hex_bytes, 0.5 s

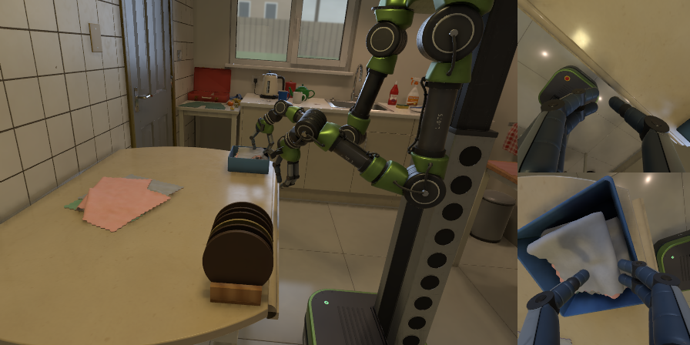R 37 465 1523, -14 99 4, 93 14 -33, 40, tips 0 -29 146, 12 28 146, -12 28 147. L 106 408 980, -7 99 11, -56 -13 82, 14, tips 0 16 145, 12 -15 147, -12 -15 147. Base. Camera 1342, 2 36 93, 100 -6 0

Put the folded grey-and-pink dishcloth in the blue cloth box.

7F686C67C80D80C7A8AE9800800800800800800800800800800800800800800800E32800800800800800800800800800800800800
